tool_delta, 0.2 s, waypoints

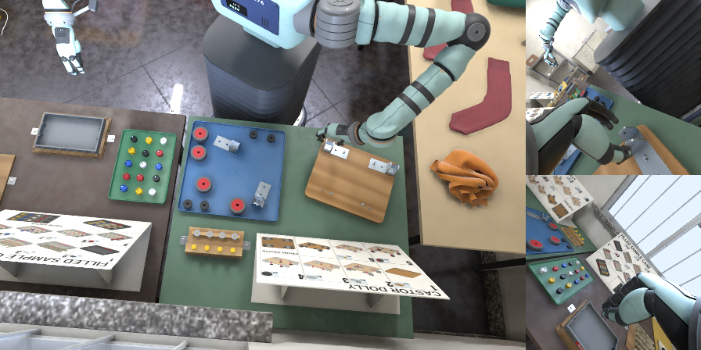R -435 846 576, 1 98 -17, 6 -17 -98, 0, tips 12 34 104, 18 42 105, 4 41 105. L 269 993 457, 0 100 0, 93 0 -37, 38, tips 12 -14 104, 18 -64 105, 3 -65 106. Base. Camera 1065, 6 94 32, 100 -6 0

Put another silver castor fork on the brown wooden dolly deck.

R500500500t500504499i500497499m500499500 L488498496500500507503t500502500i500498500m500498500 B500500500
